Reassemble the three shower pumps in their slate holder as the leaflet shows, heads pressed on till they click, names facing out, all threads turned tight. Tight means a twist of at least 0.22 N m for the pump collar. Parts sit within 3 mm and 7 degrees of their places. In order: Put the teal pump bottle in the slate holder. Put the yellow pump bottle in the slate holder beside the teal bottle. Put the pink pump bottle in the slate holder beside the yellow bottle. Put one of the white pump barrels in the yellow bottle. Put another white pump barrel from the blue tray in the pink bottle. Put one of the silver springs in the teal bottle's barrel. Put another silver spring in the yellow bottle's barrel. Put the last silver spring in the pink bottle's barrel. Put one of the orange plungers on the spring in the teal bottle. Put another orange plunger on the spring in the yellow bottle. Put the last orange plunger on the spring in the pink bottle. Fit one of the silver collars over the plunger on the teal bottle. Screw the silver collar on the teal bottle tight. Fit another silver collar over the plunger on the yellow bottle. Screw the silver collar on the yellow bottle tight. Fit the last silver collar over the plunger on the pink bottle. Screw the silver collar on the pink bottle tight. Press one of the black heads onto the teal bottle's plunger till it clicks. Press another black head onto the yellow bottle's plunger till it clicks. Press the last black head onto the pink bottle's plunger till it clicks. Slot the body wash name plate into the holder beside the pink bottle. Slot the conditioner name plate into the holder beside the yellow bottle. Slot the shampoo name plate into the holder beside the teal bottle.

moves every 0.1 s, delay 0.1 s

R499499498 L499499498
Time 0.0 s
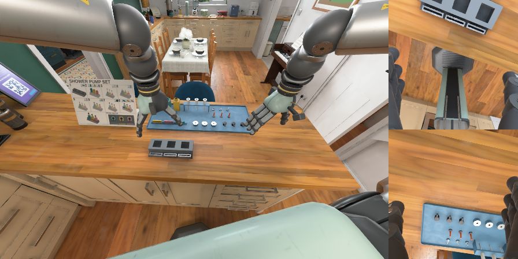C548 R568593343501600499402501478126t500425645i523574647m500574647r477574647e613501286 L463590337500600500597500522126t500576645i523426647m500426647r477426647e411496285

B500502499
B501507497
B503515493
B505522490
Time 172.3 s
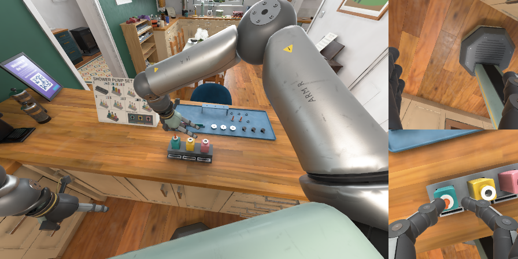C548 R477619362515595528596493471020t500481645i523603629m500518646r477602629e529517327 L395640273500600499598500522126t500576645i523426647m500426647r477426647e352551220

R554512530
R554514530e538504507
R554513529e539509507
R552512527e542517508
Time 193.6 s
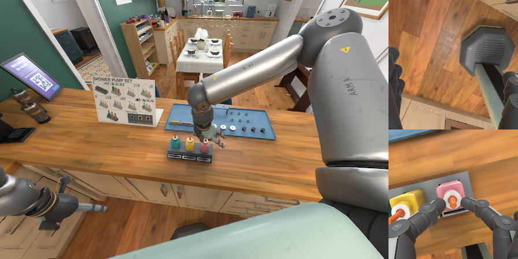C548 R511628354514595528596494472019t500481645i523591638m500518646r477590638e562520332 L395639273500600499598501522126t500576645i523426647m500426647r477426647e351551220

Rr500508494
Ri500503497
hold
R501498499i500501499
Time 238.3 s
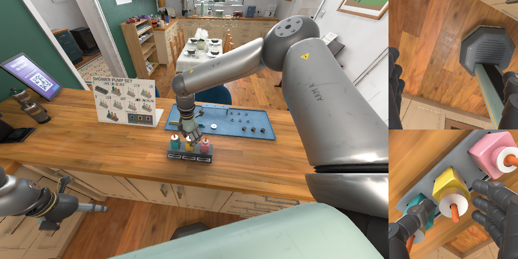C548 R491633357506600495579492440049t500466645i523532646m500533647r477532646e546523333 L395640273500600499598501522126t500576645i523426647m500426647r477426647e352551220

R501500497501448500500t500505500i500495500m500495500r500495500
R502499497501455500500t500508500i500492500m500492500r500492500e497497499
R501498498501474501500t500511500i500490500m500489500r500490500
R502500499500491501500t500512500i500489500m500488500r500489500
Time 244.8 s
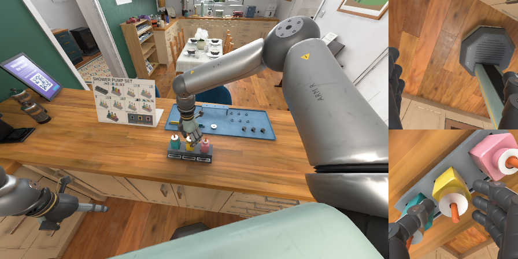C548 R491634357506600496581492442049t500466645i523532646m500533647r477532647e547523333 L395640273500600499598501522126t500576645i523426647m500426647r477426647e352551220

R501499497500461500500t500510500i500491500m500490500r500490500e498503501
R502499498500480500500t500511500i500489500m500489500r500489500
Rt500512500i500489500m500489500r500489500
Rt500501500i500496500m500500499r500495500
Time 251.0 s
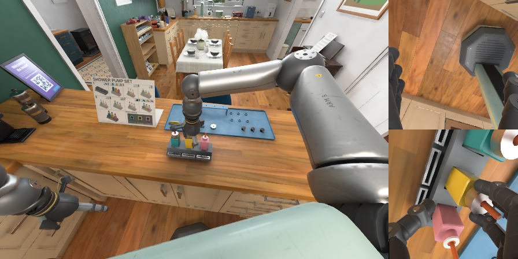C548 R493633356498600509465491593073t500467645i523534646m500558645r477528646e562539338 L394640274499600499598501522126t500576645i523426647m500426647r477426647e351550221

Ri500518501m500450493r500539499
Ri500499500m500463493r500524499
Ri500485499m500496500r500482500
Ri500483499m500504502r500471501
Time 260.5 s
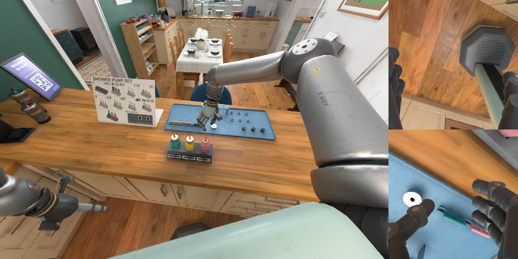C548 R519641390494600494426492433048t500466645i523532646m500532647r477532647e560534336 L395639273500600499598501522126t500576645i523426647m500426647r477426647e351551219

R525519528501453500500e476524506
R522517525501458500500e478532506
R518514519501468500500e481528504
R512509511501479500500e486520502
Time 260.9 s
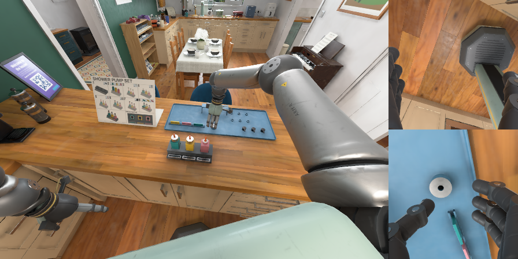C548 R527648400497600492473492404048t500466645i523532646m500532647r477532647e553542338 L395639273500600499598501522126t500576645i523426647m500426647r477426647e351551219

R507505505501488500500e492516502
R503501501501495500500
hold
hold
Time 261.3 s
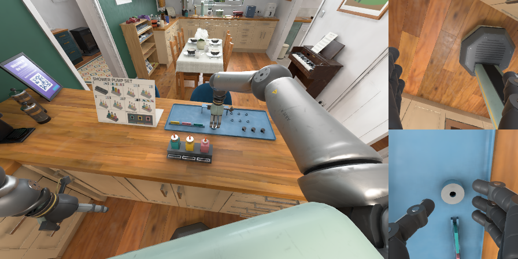C548 R530650403499600492489492401048t500466645i523532646m500532647r477532647e550548338 L395640273500600499598501522126t500576645i523426647m500426647r477426647e351551219

hold
R501499499
R501500499
R501504499
R501509499
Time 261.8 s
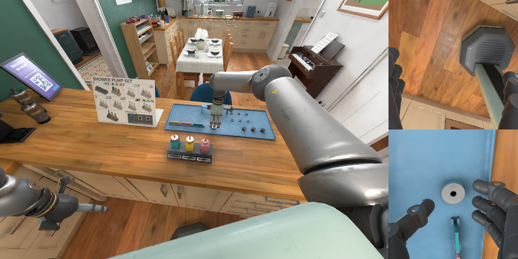C548 R530650403499600493488492401048t500466645i523532646m500532647r477532647e550548338 L395640273500600499598501522126t500576645i523426647m500426647r477426647e351551219

R501514499e492520500
R502516499t500501500i500498500m500498500r500498500e492524501
R501515498500501500500t500505500i500495500m500495500r500495500e492520499
R501511498t500508500i500492500m500492500r500491500e493515499
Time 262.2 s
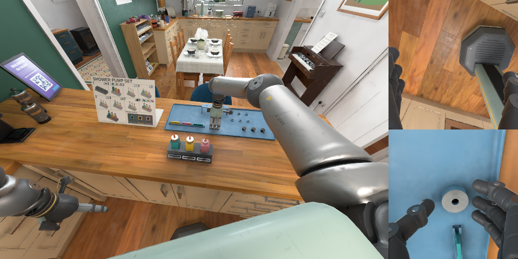C548 R530656403499600492488492401047t500467645i523531646m500531647r477531647e548554338 L395640273500600499598501522126t500576645i523426647m500426647r477426647e351551219

Rt500511500i500490500m500490500r500489500e494511499
Rt500501500i500499500m500499500r500499500
R502501497500500500500t500506499i500498499m500497499r500498499
Rt500510497i500496498m500494498r500496498
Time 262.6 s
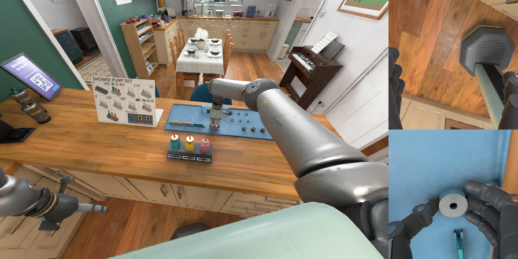C548 R530658404499600493488493401035t500473645i523524646m500525647r477524647e547557338 L395640273500600499598501522126t500576645i523426647m500426647r477426647e352551219

Rt500514496i500493498m500492498r500493498
hold
Rt500512497i500495500m500489498r500496500
Rm500487497r500497500
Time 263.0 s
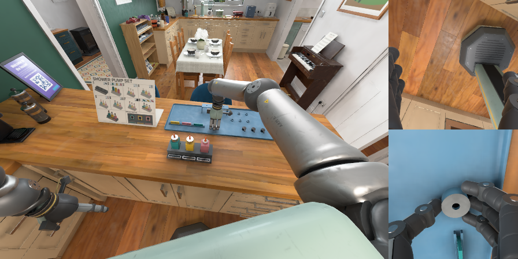C548 R530658404499600493488493401031t500478643i523518645m500527647r477518645e547557338 L395640273500600499598501522126t500576645i523426647m500426647r477426647e351551219

Ri500497500m500486497r500497500
R501495498m500484496r500497499
R501488497500499500500t500511496i500497499
R500480493501494500500t500509498i500499500r500499500e509488501
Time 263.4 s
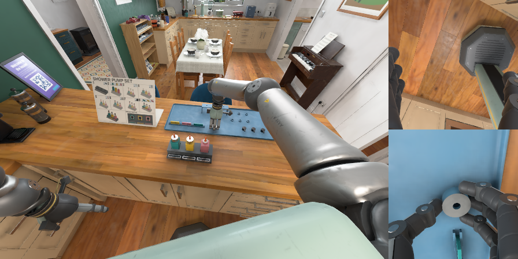C548 R530657403499600493488492401031t500479644i523516645m500527647r477514644e548557338 L395640273500600499598501522126t500576645i523426647m500426647r477426647e351551219

R499475486500485500500t500504499i500501500m500487497r500503501e514483501
R497474479500471500500t500506499m500486497r500502501e520478500
R495476473500459500500t500505499i500502501m500488498r500502501e521477498
R494476471500453500500m500489498r500502501e520474496
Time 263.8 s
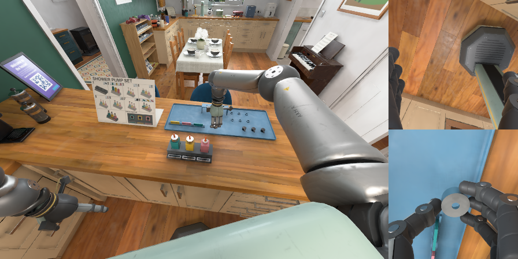C548 R528647397501600493520493402031t500477645i523516645m500526647r477516645e555548338 L395639273500600499598501522126t500576645i523426647m500426647r477426647e351551219

R493476469500451500500t500507498r500501500e516472495
R493476468500452500500t500509497i500499500m500488497r500499500
R493476467500452500500t500511497i500498499r500498499e514474493
R494477467500452500500t500512496i500497499m500487496r500497499e513479493
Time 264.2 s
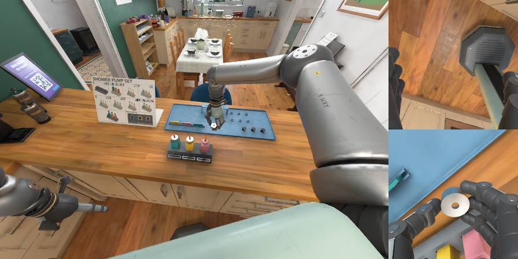C548 R525637384506600496580493440031t500477645i523517646m500526647r477516645e565536336 L395640273500600499598501522126t500576645i523426647m500426647r477426647e351551219

R494477468500452500500t500513496i500497499m500486496r500497499e511479492
R494477468500452500500m500485496e508475490
R494476467500452500500t500513495i500497499m500483495r500498499e507474489
R494476467500451500500m500482495
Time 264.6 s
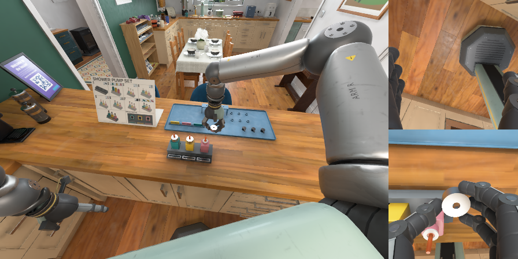C548 R522628370507600502599493509030t500478644i523515645m500527647r477513644e571525332 L395640273500600499598501522126t500576645i523426647m500426647r477426647e351551219

R494477468499451499500
R494479470499452499500
R494482472500454500500
R496491476500463501500
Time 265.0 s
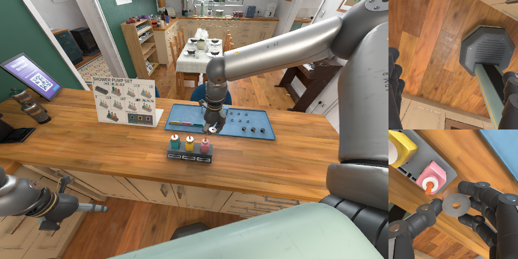C548 R518618356505600507562492578030t500479644i523515645m500527647r477512644e576513325 L395640273500600499598501522126t500576645i523426647m500426647r477426647e351551220

R498500481499475500500
R499507489499487500500
R500511496
R501508499
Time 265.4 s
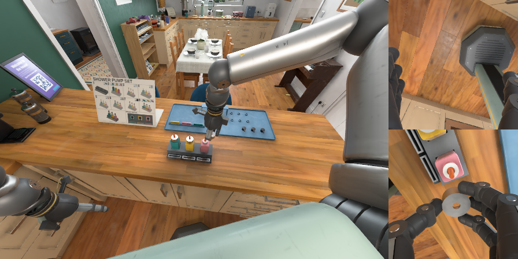C548 R517620351503600507541492591030t500479644i523515645m500527647r477512644e577513325 L395640273500600499598501522126t500576645i523426647m500426647r477426647e351551220

hold
hold
hold
hold
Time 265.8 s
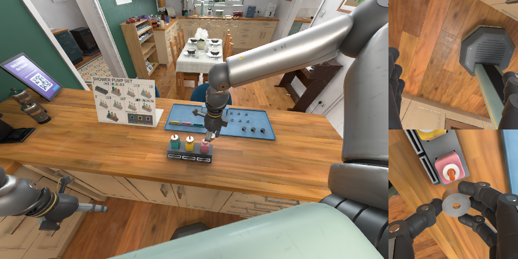C548 R517621351503600507542493591030t500479644i523515645m500527647r477512644e577513325 L395640273500600499598501522126t500576645i523426647m500426647r477426647e351551220

R495500501501500500500
R489502504502500499500
R487505505
R488508504501500498500e479501506
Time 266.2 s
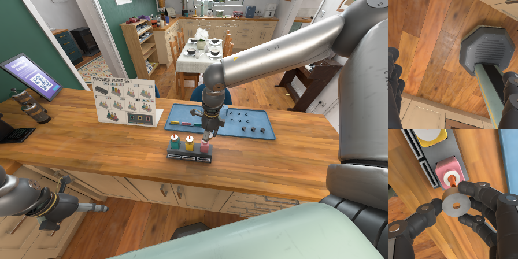C548 R514621352504600508542491590030t500479644i523515645m500527647r477512644e573513326 L395640273500600499598501522126t500576645i523426647m500426647r477426647e351551220

R493509502501500499500
R498510499
R502510499
R502507499
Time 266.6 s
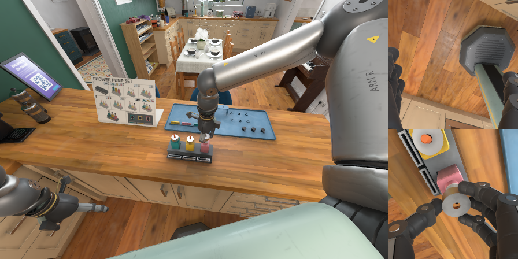C548 R511626353506599509541490590030t500479644i523515645m500527647r477512644e568515328 L395640273500600499598501522126t500576645i523426647m500426647r477426647e352551220

R501503499
hold
hold
hold
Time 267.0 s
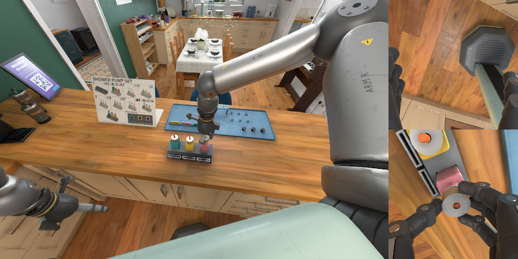C548 R511627353506599509541490590030t500479644i523515645m500527647r477512644e568516329 L395640273500600499598501522126t500576645i523426647m500426647r477426647e351551220

hold
R502505499
R503510499
R502512499
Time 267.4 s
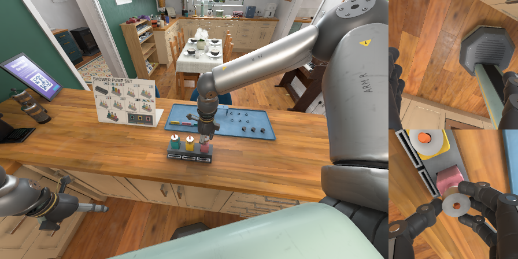C548 R511629353506599509541489590030t500479644i523515645m500527647r477512644e568516329 L395640273500600499598501522126t500576645i523426647m500426647r477426647e351551220

R501510499500502500500
R501507499500514500500t500512496i500499500m500481494
R500504500500528500500
R500500501500541500500
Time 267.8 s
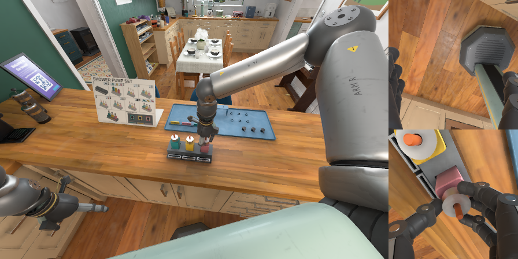C548 R511632354507599508554489584030t500479644i523514645m500527647r477512644e566519331 L395640273500600499598501522126t500576645i523426647m500426647r477426647e351551220

R500500501500550500500
R501500501500554500500e496511505
R501500501500555500500
R502500501499556500500
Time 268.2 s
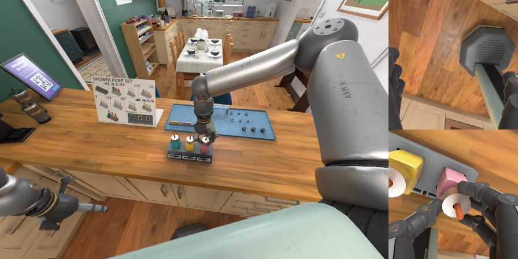C548 R511632354511599502596489525030t500479644i523514645m500527647r477512644e565524333 L395640273500600499598501522126t500576645i523426647m500426647r477426647e352551220

R502500502499555501500
R503500502500555500500e506513503
R503500501500556500500
R503500500500556500500
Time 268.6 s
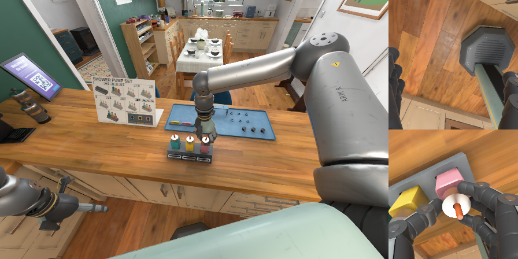C548 R511633355508599494584490446030t500479644i523514645m500527647r477512644e567530334 L395640273500600499598501522126t500576645i523426647m500426647r477426647e352551220

R504500501499555500500e509508500
R504500500499555500500e510501498
R503500500500555500500e513505498
R504500499500555500500
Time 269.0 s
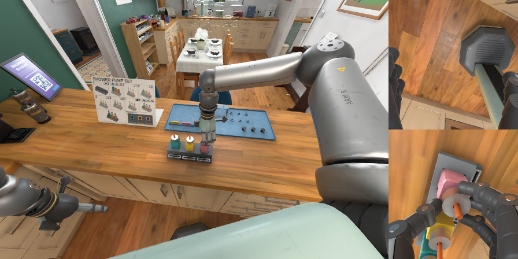C548 R511633355501599490517490402030t500479644i523514645m500527647r477512644e572533334 L395640273500600499598501522126t500576645i523426647m500426647r477426647e352551219

R504500499499555501500
R504500498499555501500
R503500498499555500500e514511497
R503500498499555500500
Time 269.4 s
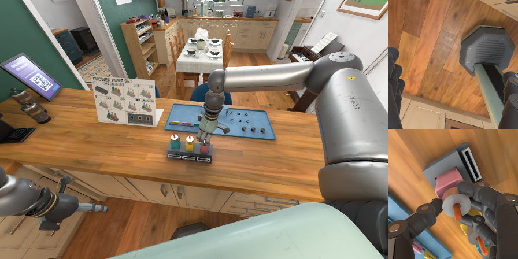C548 R512633355493599493440490420030t500479644i523514645m500527647r477512644e581539333 L395640273500600499598501522126t500576645i523426647m500426647r477426647e351551219

R502499498499556500500
R502499497499556501500e507502497
R502500497500556501500e505494497
R501500497500555500500
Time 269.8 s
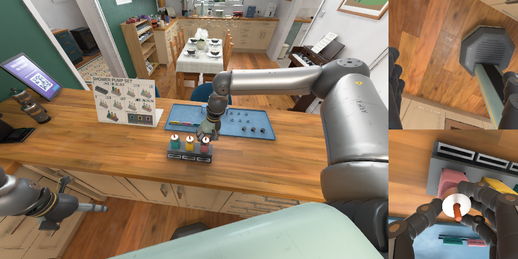C548 R513633354489599500401490490030t500479644i523514645m500527647r477512644e586541331 L395640273500600499598501522126t500576645i523426647m500426647r477426647e351551219

R500500496499555500500e496501502
R500500497499555501500e493494502
R500500498499554501500
R500500497499551501500e488501504
